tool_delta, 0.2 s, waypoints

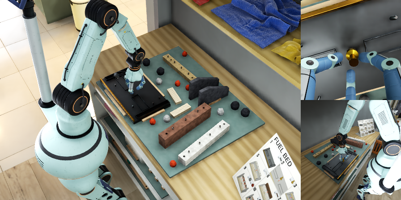R -154 1373 1412, -12 99 4, 24 -1 97, 34, tips 0 -25 147, 22 13 147, -21 12 147. Base. Camera 1436, -3 72 69, 100 5 0

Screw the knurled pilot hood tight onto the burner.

R501500500501499471501t500500500i501500500m500500500 B500500500
